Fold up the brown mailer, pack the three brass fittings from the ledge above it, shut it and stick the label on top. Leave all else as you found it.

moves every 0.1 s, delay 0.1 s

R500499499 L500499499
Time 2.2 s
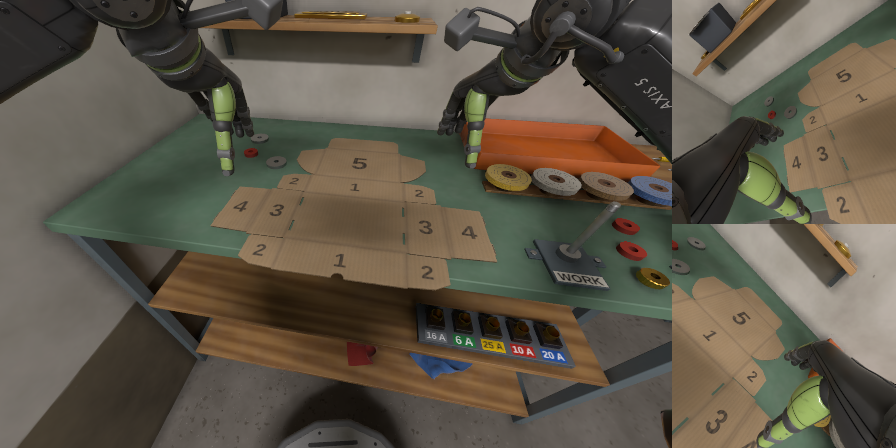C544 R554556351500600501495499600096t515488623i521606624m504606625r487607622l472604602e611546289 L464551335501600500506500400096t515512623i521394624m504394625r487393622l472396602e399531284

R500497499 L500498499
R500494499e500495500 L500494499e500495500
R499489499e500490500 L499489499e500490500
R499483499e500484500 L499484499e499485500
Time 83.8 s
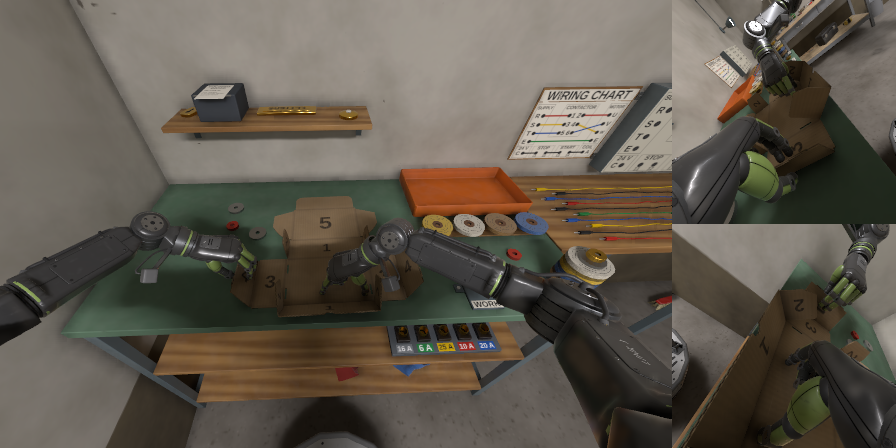C544 R506650336499600501400499501065t517491623i515599626m506544575r490540566l479539560e590598293 L441640341524597504404525485020t515471624i523436625m506437625r490459565l479460559e384584270

Ri502499500 Lt500497500i500504500m500504500
Ri502500500 Lt500497500i500504500m500504500
Ri502500500 Lt500496500i500504500m500504500
Li500505500m500504500
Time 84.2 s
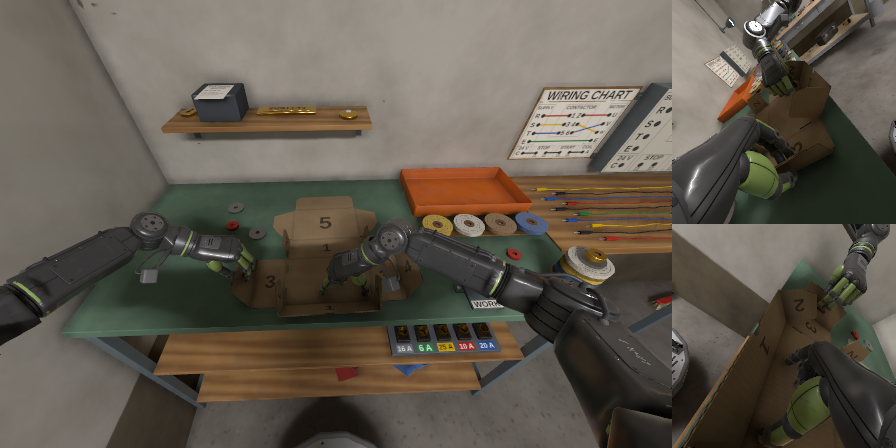C544 R506650336499600501400499501065t517491623i515599625m506544575r490540566l479539560e590598293 L441640341524597504404525485011t515467624i523441625m506441625r490459565l479460559e384584270

Lt500496500i500505500m500505500
Lt500496500i500505500m500505500
Ri503498501 Lt500496500i500505500m500504500
Lt500496499i500502499m500502499
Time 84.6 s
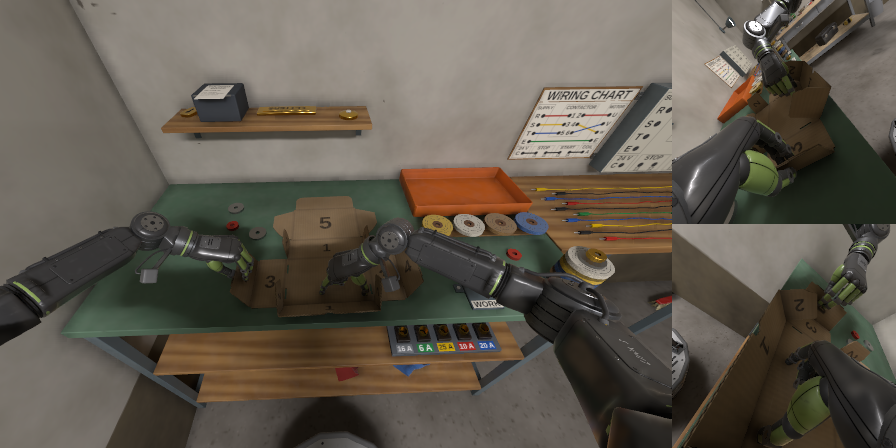C544 R506650336499600501400499501065t517491623i515600625m506544575r490540566l479539560e590598293 L441640341524597504404525485002t515464624i524446625m506446626r490459565l479460559e384584270

Ri503497501 Lt501488496i499504498m499505497r500500498l500500498
Ri502497501 Lt502481492i498507496m499508495r500500497
Lt502480491i498508496m499509494l500500497
Ri502496501 Lt502480492i498509496m500511494r500500497
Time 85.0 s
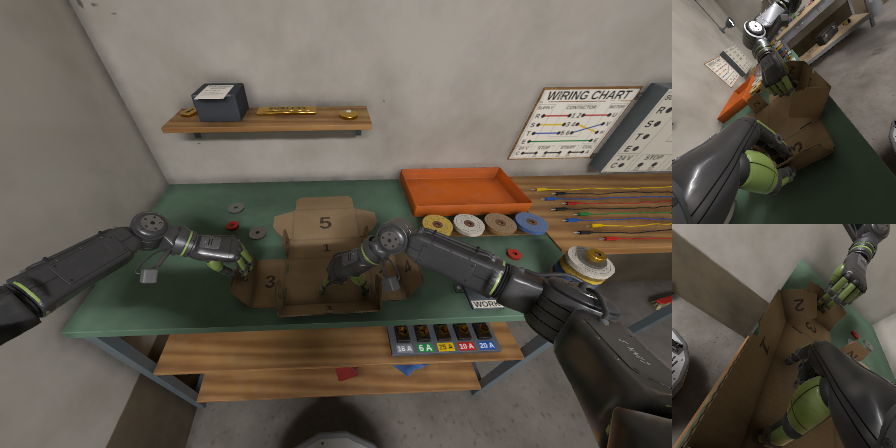C544 R506650336499600501400499501065t517491623i516600625m506544575r490540566l479539560e590598293 L441640341524597504404525485000t515461624i523448625m506447625r490459564l479460558e384584270

L501497500500500502500r500500497l501499498
L503492500500500504500l501499498
Ri502495501 L507487500499500507500r500500497l500499498
L511482500498500510500
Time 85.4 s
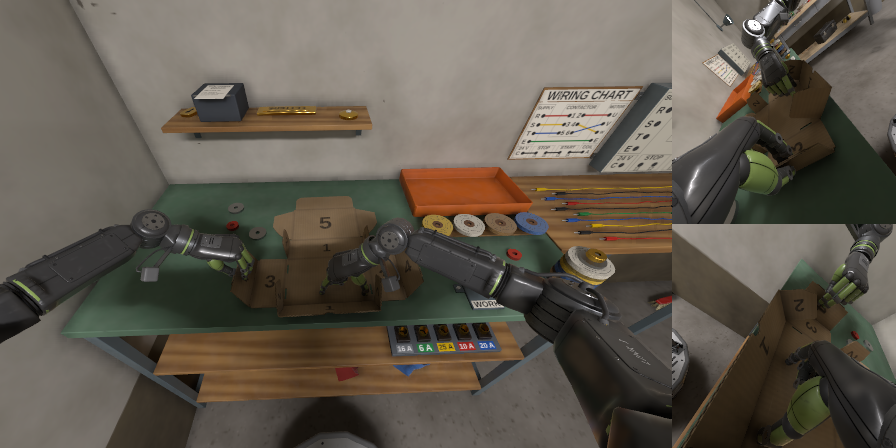C544 R506650336499600501400499501066t517491623i515599625m506544575r490540566l479539560e590598293 L442638341522598504404522485000t515461624i524449625m509447625r490459561l479460555e384583270

Ri502494502 L516478501498500512500t502481492r500499497l500500498
L521476501498500514500
Ri502493502 L525475501498500516500l500499498
L529477502498500517500r499499499
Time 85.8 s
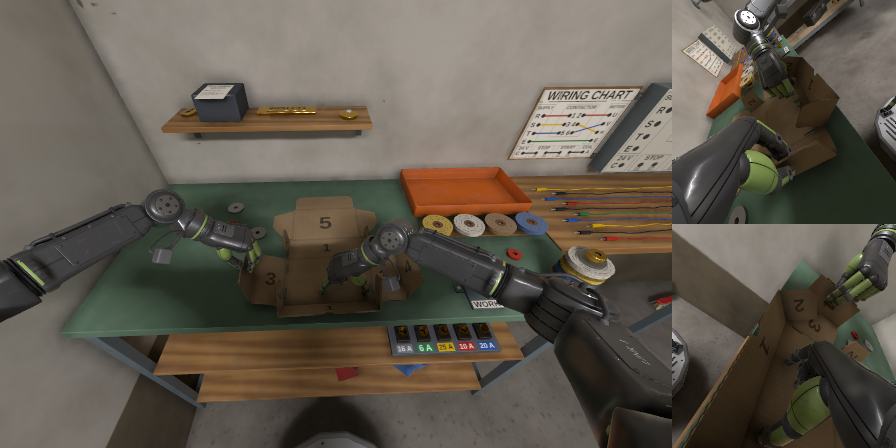C544 R506650336499600501400499501066t517491623i515599626m506544575r490540566l479539560e590598293 L448630341504600501401504484000t515461624i524449625m509447625r490459557l479459553e386577275

L532482502497500517500
L534485502497500517500e532479533
L535489502498500516500
L534493502498500516500
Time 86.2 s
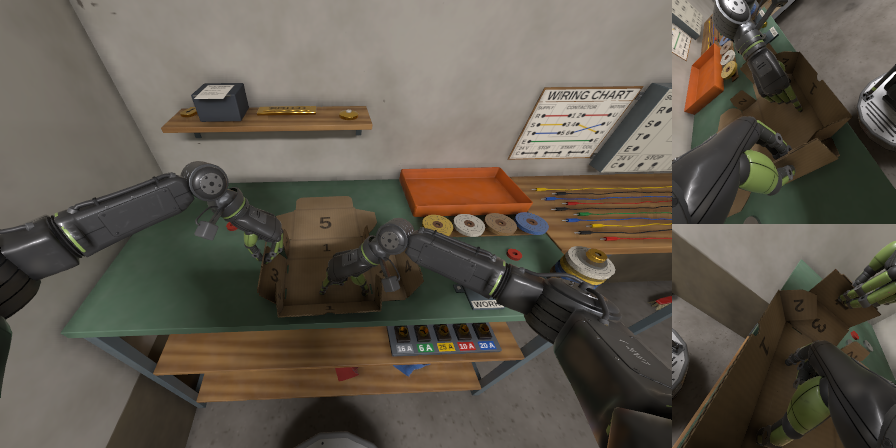C544 R505649336498600501400498501066t517490622i515599626m506544575r490540566l479539560e590598293 L460623342479598497404478485000t516460623i524448625m509447625r490458557l478458552e397568288

L532497502498500514500
L528500502499500512500t503482493i497509497m496512494r500499499l500500499
Ri502494501 L519501501499500509500
L509500501
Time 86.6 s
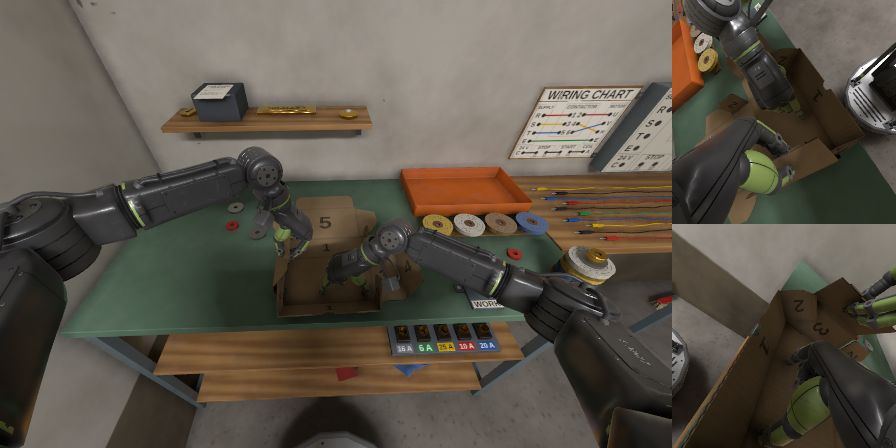C544 R505649335499600501400499501066t517491623i515599626m506544575r490540566l479539560e590598293 L473621342458591494410458486000t516460623i524448625m508447625r490458556l478458551e413563299

L502499501
Lt504481492m502510494
Ri503493502
Ri503492502 L497499501501500498500t502486495i499506497m501508496
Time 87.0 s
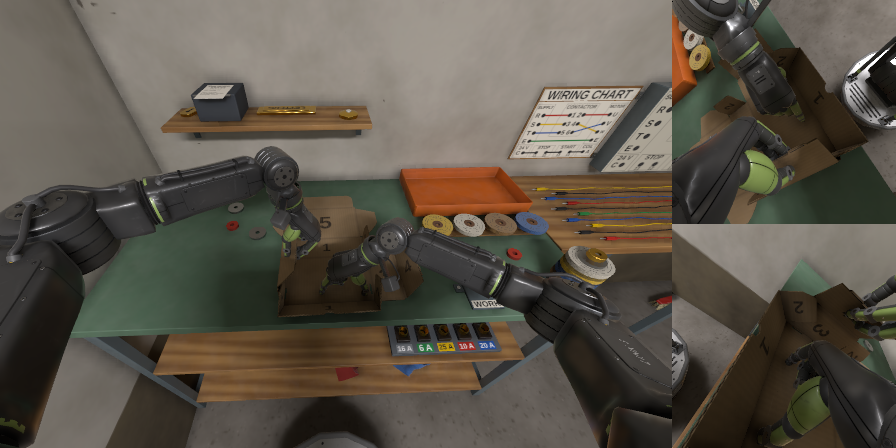C544 R505649336499600501400499501066t517491623i515599625m506544575r490540566l479539560e590598293 L475622343454589493412454486000t515461624i523449625m504447625r490457556l478458551e417563301

L490499500501500495500t500496499i500502499m498503499
L481498499501500491500t499502500i500499500m498499500
L471498498502500486500t499504500i500497500m499497500
L466498497502500484500t500505500i500494500m499494500e458507474
